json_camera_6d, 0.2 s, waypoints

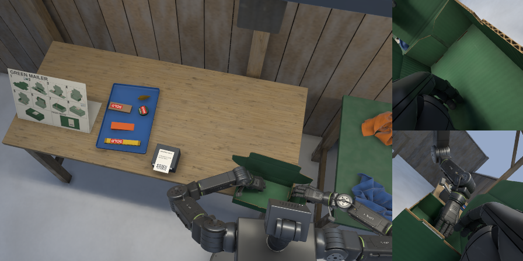R 469 304 1681, -39 21 90, -84 -48 -25, 55, tips 13 4 105, 18 72 106, 3 72 105, -10 72 102, -23 75 91. L 284 284 1823, -5 30 95, -99 -16 0, 40, tips 12 -13 105, 19 -66 106, 4 -66 105, -11 -66 102, -23 -67 92. Base. Camera 2594, -2 -43 -90
{"right": {"position": [0.469, 0.304, 1.681], "rotation": [-0.375, 0.855, -0.357, -0.843, -0.475, -0.253], "gripper": 0.055, "thumb": [0.013, 0.004, 0.105], "index": [0.018, 0.072, 0.106], "middle": [0.003, 0.072, 0.105], "ring": [-0.010, 0.072, 0.102], "little": [-0.023, 0.075, 0.091]}, "left": {"position": [0.284, 0.284, 1.823], "rotation": [-0.157, 0.941, -0.301, -0.986, -0.164, 0.003], "gripper": 0.040, "thumb": [0.012, -0.013, 0.105], "index": [0.019, -0.066, 0.106], "middle": [0.004, -0.066, 0.105], "ring": [-0.011, -0.066, 0.102], "little": [-0.023, -0.067, 0.092]}, "base": [0.000, 0.000, 0.000]}

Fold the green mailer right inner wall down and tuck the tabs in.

{"right": {"position": [0.444, 0.306, 1.690], "rotation": [-0.294, 0.869, -0.397, -0.865, -0.419, -0.277], "gripper": 0.044, "thumb": [0.013, 0.010, 0.105], "index": [0.018, 0.072, 0.105], "middle": [0.003, 0.072, 0.105], "ring": [-0.010, 0.073, 0.102], "little": [-0.023, 0.075, 0.091]}, "left": {"position": [0.282, 0.288, 1.831], "rotation": [-0.163, 0.941, -0.298, -0.984, -0.177, -0.019], "gripper": 0.038, "thumb": [0.013, -0.014, 0.105], "index": [0.019, -0.063, 0.106], "middle": [0.004, -0.066, 0.105], "ring": [-0.011, -0.067, 0.102], "little": [-0.023, -0.067, 0.092]}, "base": [0.000, 0.000, 0.000]}
